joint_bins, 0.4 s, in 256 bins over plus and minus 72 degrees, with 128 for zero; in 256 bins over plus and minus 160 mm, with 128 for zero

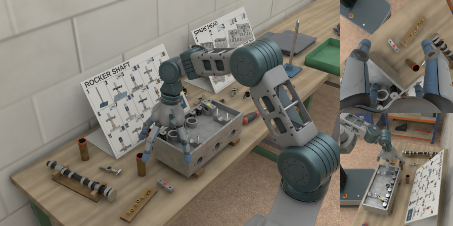R joints 91 -70 36 84 -24 60 10, 493 -243 129, 4 21 -98, 99 -17 0, 160, tips 0 -94 158, 93 0 158, 0 94 157, -92 0 158. Torso joints 595. Base. Camera 34 570 908, 39 -72 -57, -89 -46 -1

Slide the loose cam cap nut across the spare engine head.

127 133 130 125 124 130 127 255 128 128 128 128 128 128 128 128 128 127 128 128 128 128 128 128
